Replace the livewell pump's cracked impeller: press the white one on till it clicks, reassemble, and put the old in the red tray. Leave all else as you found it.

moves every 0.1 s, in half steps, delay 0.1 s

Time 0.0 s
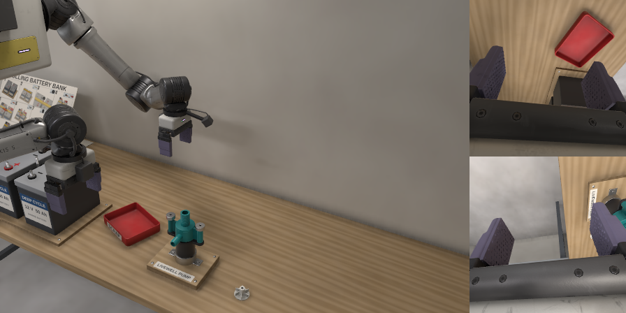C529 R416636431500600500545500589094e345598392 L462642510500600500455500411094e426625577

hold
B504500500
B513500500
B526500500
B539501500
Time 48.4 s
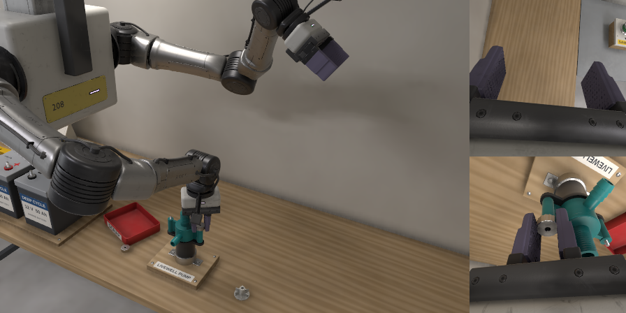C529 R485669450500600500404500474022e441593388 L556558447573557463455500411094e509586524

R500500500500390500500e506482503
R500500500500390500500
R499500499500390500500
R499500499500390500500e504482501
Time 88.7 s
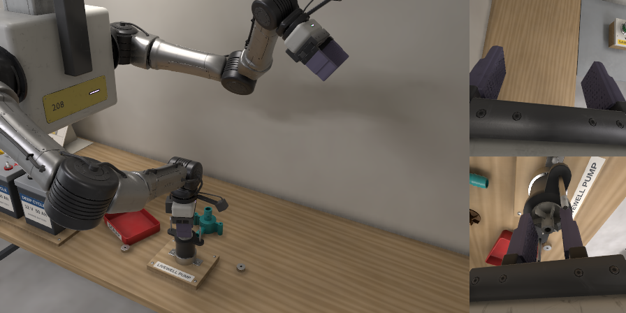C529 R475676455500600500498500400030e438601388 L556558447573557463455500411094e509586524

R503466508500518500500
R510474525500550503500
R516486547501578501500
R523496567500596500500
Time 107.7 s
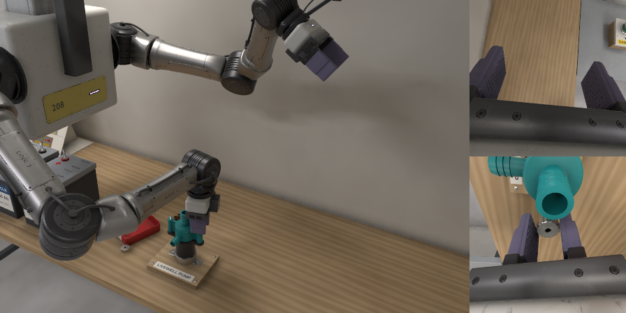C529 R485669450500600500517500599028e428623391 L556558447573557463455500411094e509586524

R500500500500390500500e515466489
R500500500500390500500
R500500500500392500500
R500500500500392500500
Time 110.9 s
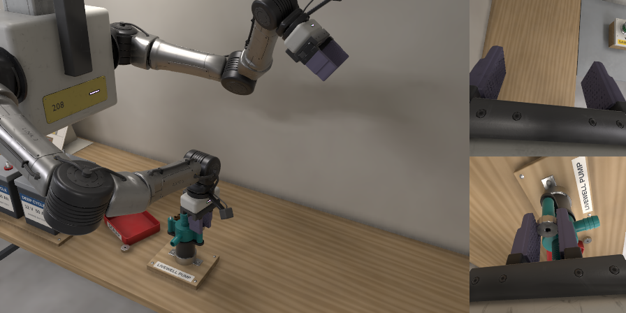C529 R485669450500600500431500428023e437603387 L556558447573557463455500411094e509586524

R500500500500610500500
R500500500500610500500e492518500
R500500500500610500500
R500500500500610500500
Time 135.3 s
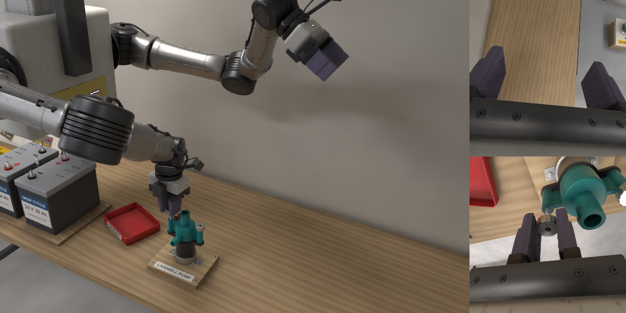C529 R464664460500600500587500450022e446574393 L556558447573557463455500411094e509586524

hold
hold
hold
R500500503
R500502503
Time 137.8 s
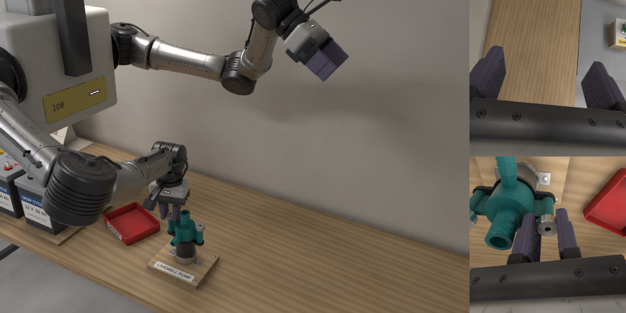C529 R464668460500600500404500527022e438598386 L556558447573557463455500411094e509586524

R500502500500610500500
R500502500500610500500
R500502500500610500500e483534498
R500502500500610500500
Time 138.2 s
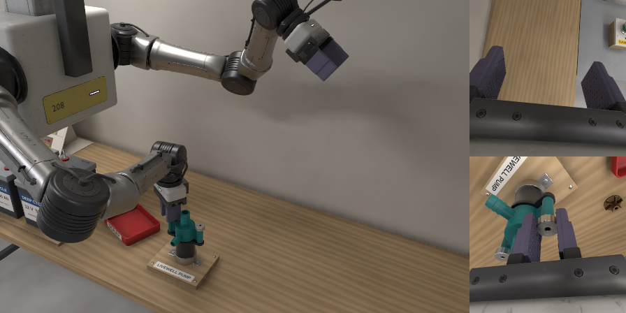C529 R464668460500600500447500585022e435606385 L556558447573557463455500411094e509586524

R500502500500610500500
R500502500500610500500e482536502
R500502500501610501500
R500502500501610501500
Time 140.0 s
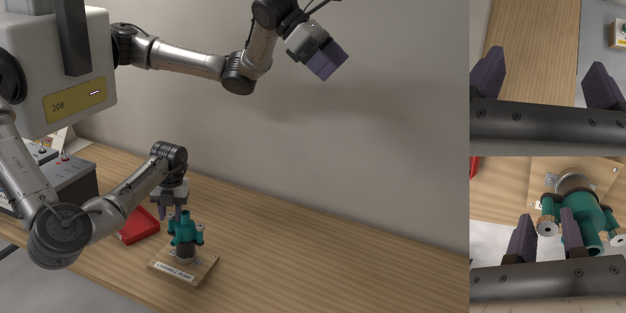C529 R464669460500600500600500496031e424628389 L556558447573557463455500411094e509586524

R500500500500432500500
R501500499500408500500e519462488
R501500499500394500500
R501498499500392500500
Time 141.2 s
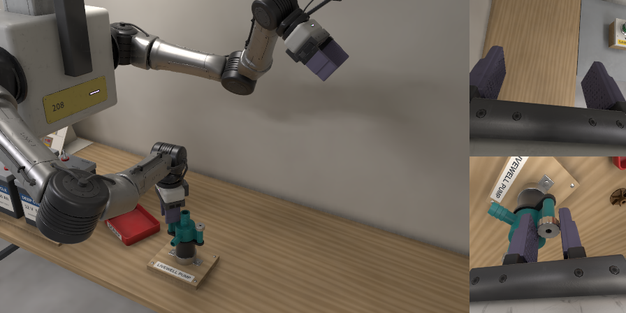C529 R464669460500600500448500585028e435606385 L556558447573557463455500411094e509586524

R501500501500390500500
R500500500500390500500
R500500500500390500500
R500500500501390499500e516462506
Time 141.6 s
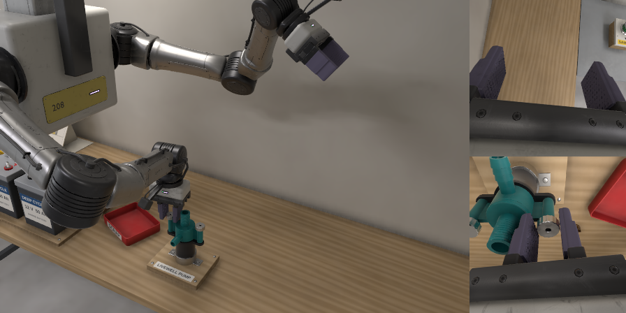C529 R464669460500600500402500519028e438598386 L556558447573557463455500411094e509586524

R500500500500390500500
R501498499500390500500
R500500500500390500500
R499500501500390500500
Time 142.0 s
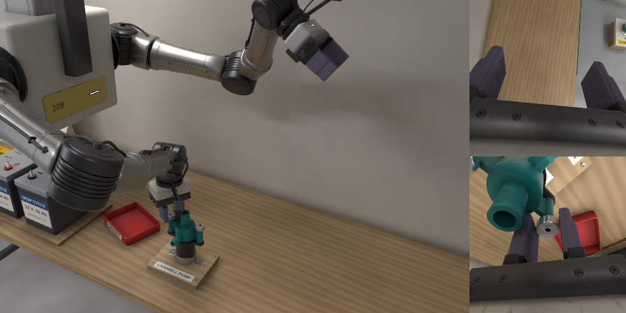C529 R465669460500600500420500440028e442591388 L556558447573557463455500411094e509586524

R500500500500390500500
R501500499500390500500e512468511
R500500500500392500500
R500498500500392500500
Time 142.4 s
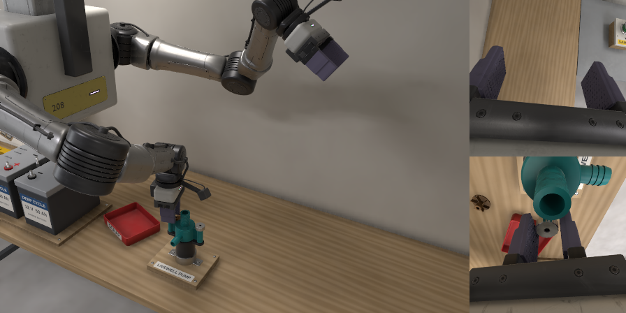C529 R464669460500600500492500400028e444585390 L556558447573557463455500411094e509586524

R500500500500400500500
R500500500500418500500
R501500501500446500500
hold
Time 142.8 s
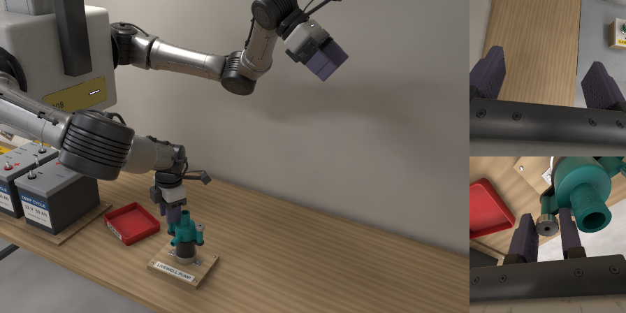C529 R464669460500600500560500420028e446580393 L556558447573557463455500411094e509586524

R500500500500496500500
hold
hold
R500500500500500500472
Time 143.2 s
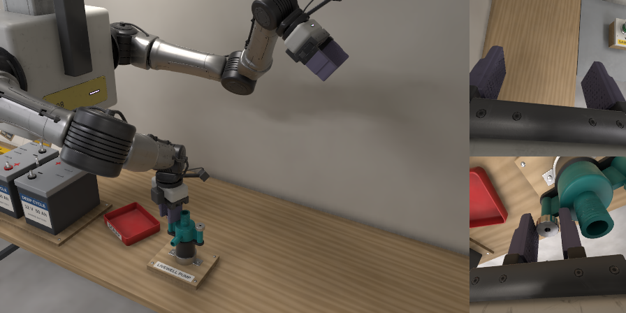C529 R464669460500600500568500427028e446579393 L556558447573557463455500411094e509586524

hold
hold
hold
hold
hold
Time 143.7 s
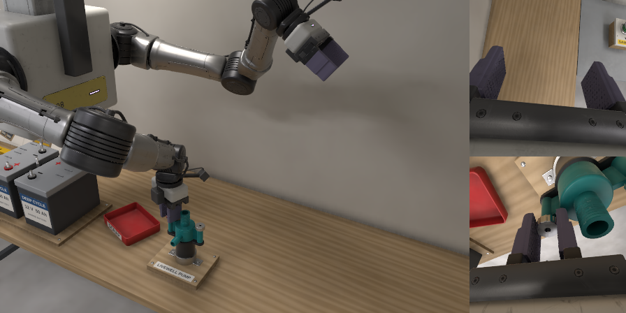C529 R464669460500600500568500427022e446579393 L556558447573557463455500411094e509586524

R500500500500514500500e500500500
R500500500500540500500
R500500500500568500500
R500500500500592500500
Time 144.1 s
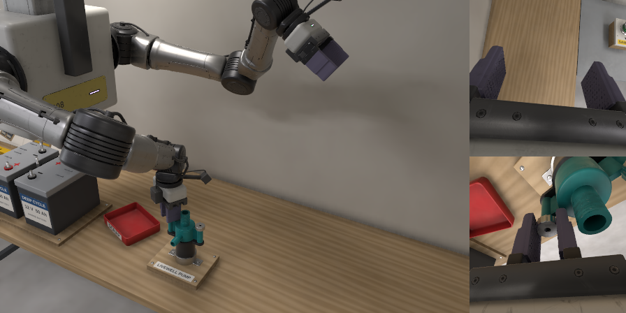C529 R464669460500600500552500414022e446580393 L556558447573557463455500411094e509586524

R500500500500606500500e489522485
R500500500500610500500
R500500500500610500500
R500500500500610500500
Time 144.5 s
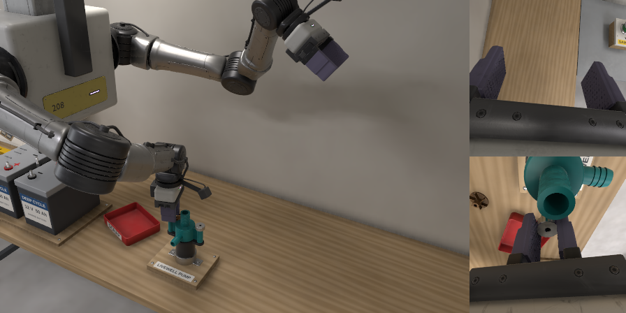C529 R464669460500600500475500403022e444585390 L556558447573557463455500411094e509586524

R501500499500610500500e488526489
R501498499500608500500
R501498499500610500500
R501498499500610500500
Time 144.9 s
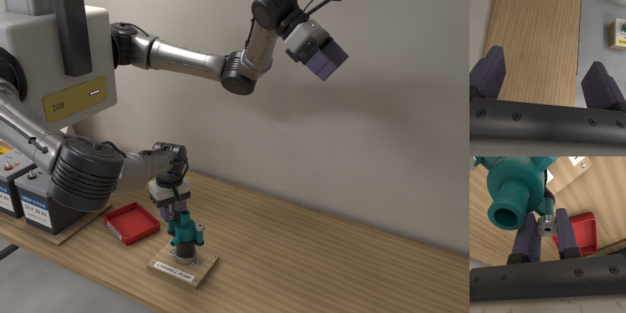C529 R464669460500600500417500444022e441592388 L556558447573557463455500411094e509586524

R501498499500610500500e488526495
R501498499500610500500
R499498499500610500500
R499498499500610500500
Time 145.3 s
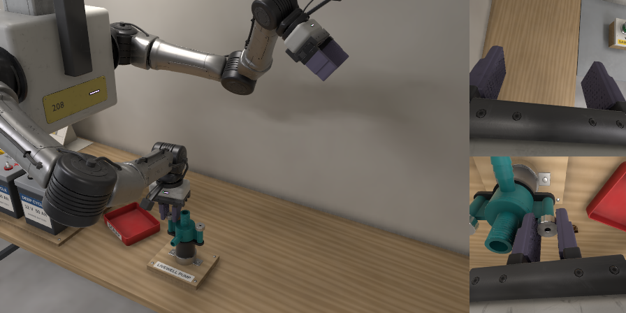C529 R464669460500600500406500535022e438599386 L556558447573557463455500411094e509586524

R499498499500608500500e486528495
R499498499500610500500
R499498499500610500500
R499498499500608500500
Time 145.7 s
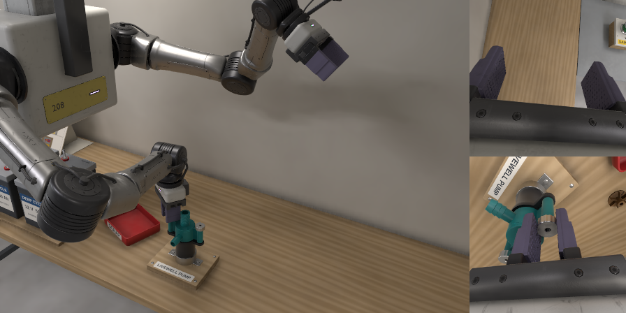C529 R465669460500600500453500589022e435606386 L556558447573557463455500411094e509586524

R499498499500608500500
R499498499500610500500e482534502
R500498500500612500500
R500498500500610500500
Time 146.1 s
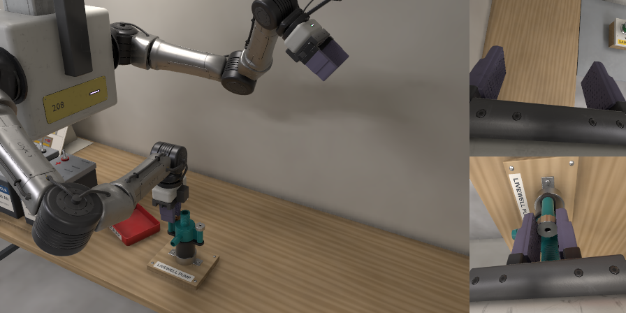C529 R465669460500600500544500590022e431615386 L556558447573557463455500411094e509586524

R500498500500610500500e480536506
R500498500500610500500
R500498500500598500500
R500498500500580500500e485528508
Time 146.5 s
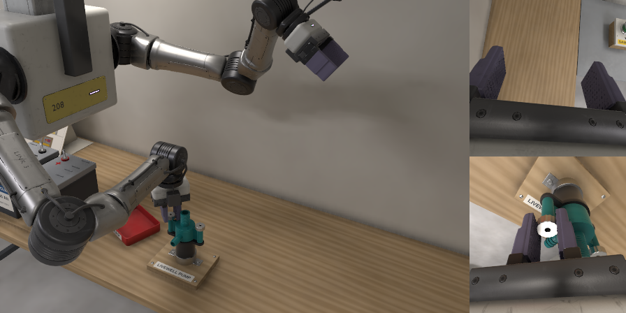C529 R464669460500600500596500529022e426623388 L556558447573557463455500411094e509586524

R500498500500554500500
R500498500500524500500
hold
hold
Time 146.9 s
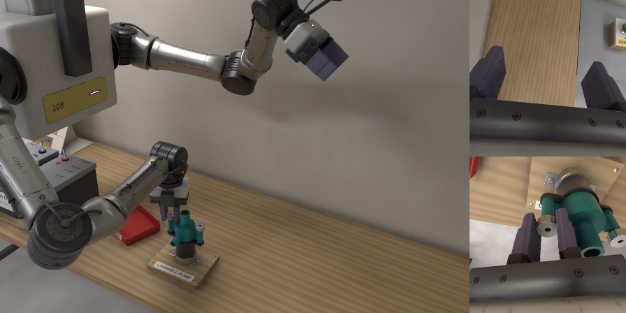C529 R464669460500600500600500496022e424628389 L556558447573557463455500411094e509586524

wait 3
R500496500
hold
hold
R500496500500500500510
R500496500500500500506
hold
hold
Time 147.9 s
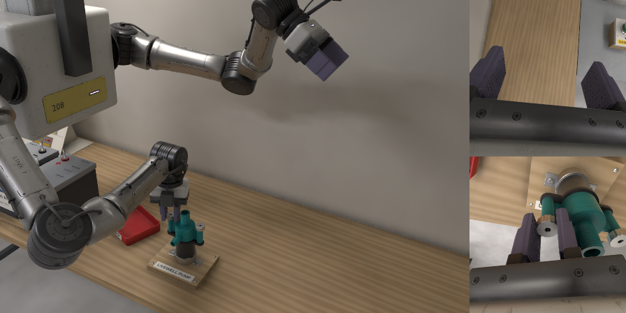C529 R464669460500600500600500496027e424628389 L556558447573557463455500411094e509586524

hold
hold
R500500500500486500500
R500500500500460500500
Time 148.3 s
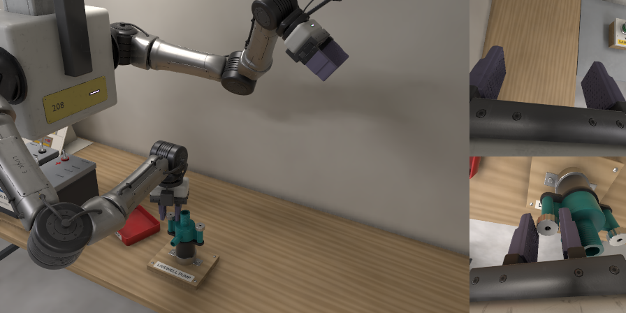C529 R464668460500600500600500498028e424627389 L556558447573557463455500411094e509586524

R500500500500432500500e515470489
R501500499500408500500
R501500499500394500500
R500500500500390500500
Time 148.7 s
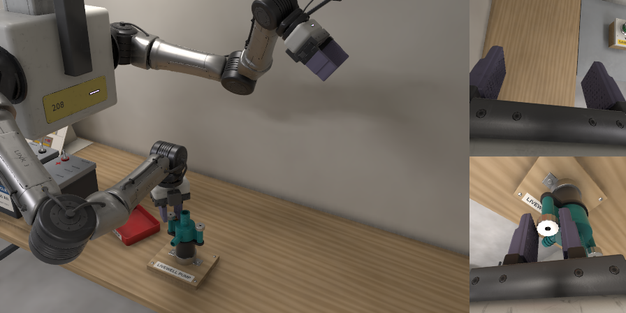C529 R465669460500600500585500552028e427622388 L556558447573557463455500411094e509586524

R499500501501390501500e522458491
R500498500501390501500
R501498499500390500500
R500500500500392500500
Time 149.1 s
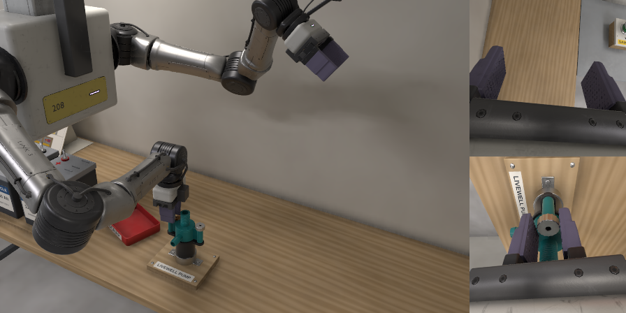C529 R465668460500600500518500598028e431613386 L556558447573557463455500411094e509586524

R499500501500390500500e520460499
R500500500500390500500
R500498500500390500500
R501498501500390500500
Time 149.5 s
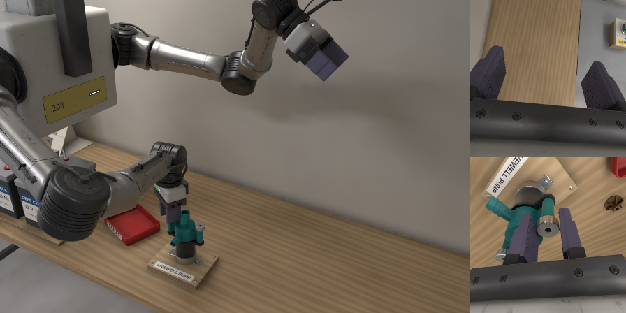C529 R464669460500600500439500579028e435605385 L556558447573557463455500411094e509586524

R501500501500392500500e517462505
R501500499500390500500
R501500499500390500500
R500500500500390500500
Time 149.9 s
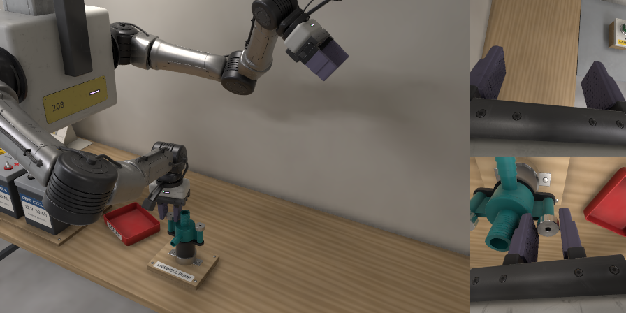C529 R465668460500600500400500508028e439597386 L556558447573557463455500411094e509586524

R499500501500390500500
R503498503500390500500e516464509
R503498500500390500500
R499500499500390500500
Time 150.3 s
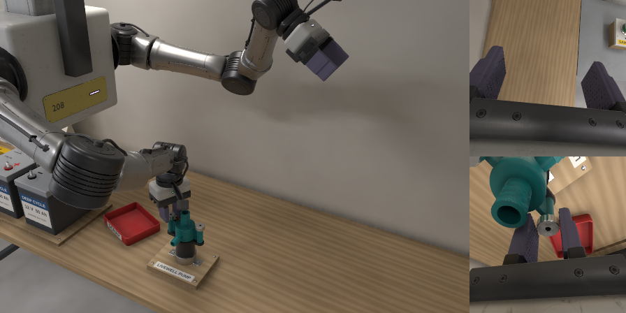C529 R465669460500600500420500440028e442591388 L556558447573557463455500411094e509586524

R497500500500390500500
R500500500500390500500e513468515
R501500501500390500500
R500500500500390500500
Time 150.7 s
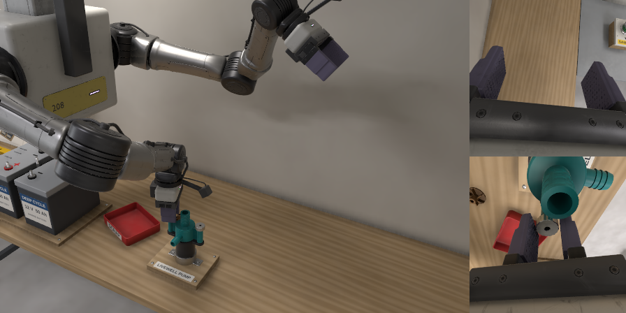C529 R464669460500600500502500400028e444584390 L556558447573557463455500411094e509586524

R499500499500402500500
R500498500500420500500
R503498500500446500500
R501500501500476500500
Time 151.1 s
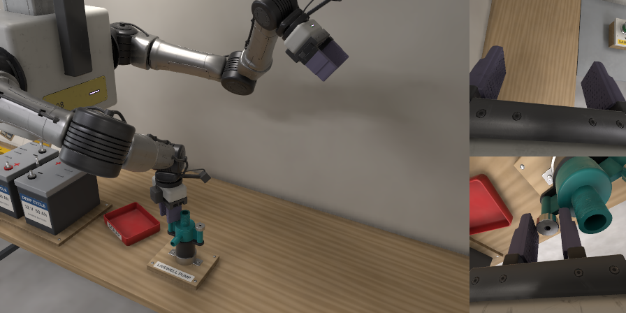C529 R464668460500600500564500423028e446579393 L556558447573557463455500411094e509586524

hold
hold
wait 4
R500502500
hold
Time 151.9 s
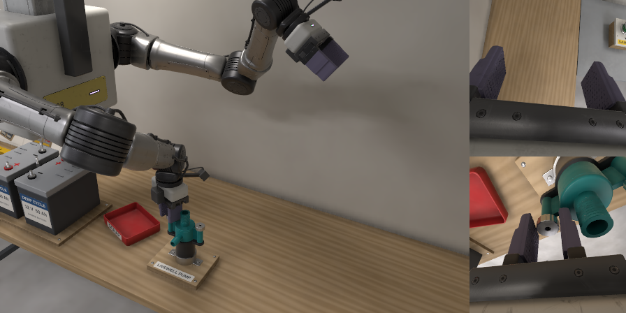C529 R464669460500600500568500427028e446579393 L556558447573557463455500411094e509586524

hold
hold
R500500500500500500472
hold
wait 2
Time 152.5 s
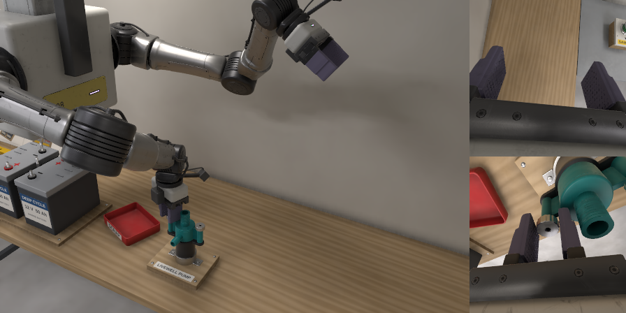C529 R464669460500600500568500427027e446579393 L556558447573557463455500411094e509586524

hold
hold
R500500500500514500500
R500500500500540500500
R500500500501568501500e495510493
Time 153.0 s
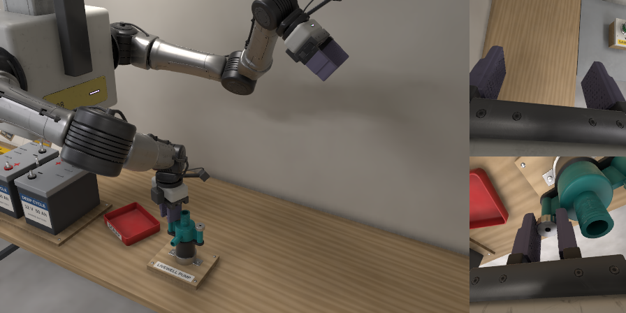C529 R464669460500600500565500424022e446579393 L556558447573557463455500411094e509586524

R500500500501592501500
R500500500500606500500
R500500500500610500500
R500500500500610500500
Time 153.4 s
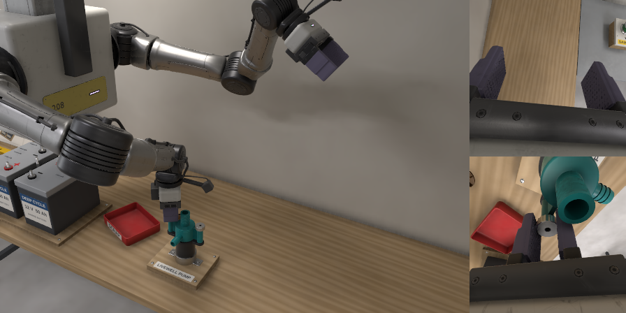C529 R464669460500600500506500400022e445583391 L556558447573557463455500411094e509586524

R500500500500610500500
R500498500500610500500
R500498500500610500500e488524489
R500498500500610500500
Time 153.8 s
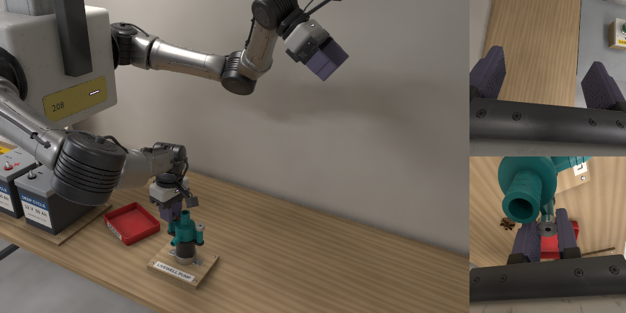C529 R464669460500600500430500428022e442590388 L556558447573557463455500411094e509586524

R500498500501608501500
R500498500501610501500
R500498500500610500500e487528493
R500498500500610500500
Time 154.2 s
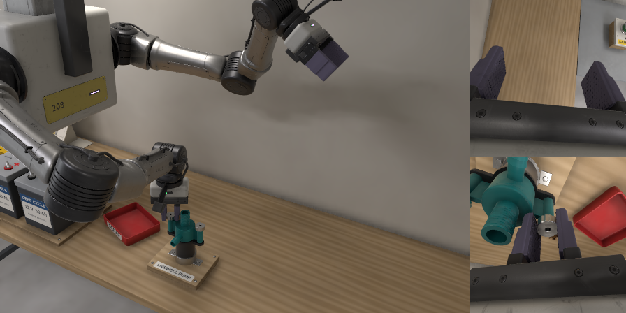C529 R464669460500600500400500504022e439597387 L556558447573557463455500411094e509586524

R500498500500610500500
R500498500500610500500
R500498500500610500500e484530496
R500498500500610500500
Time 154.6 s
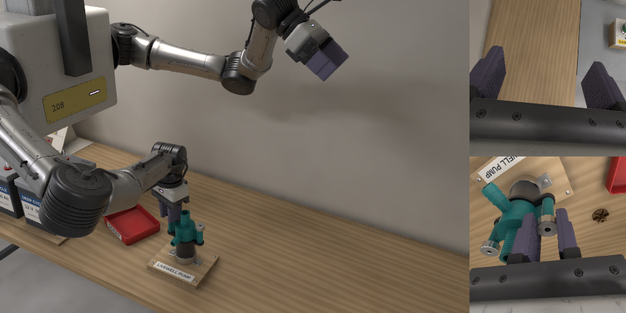C529 R464669460500600500436500577022e435605386 L556558447573557463455500411094e509586524

R500498500500610500500
R500498500500610500500e483534501
R500498500500610500500
R500498500500610500500
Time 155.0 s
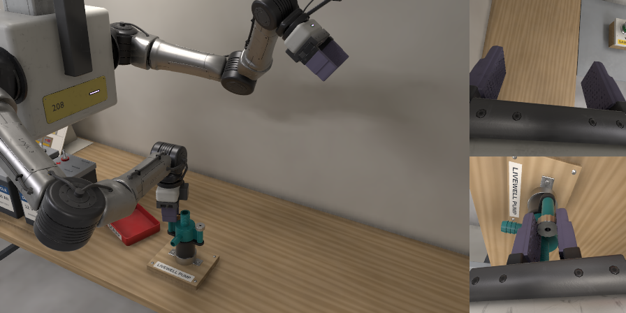C529 R464669460500600500514500599022e432612386 L556558447573557463455500411094e509586524

R500498500500610500500e480536504
R500498500500610500500
R500498500500610500500
R500498500500598500500e482534508
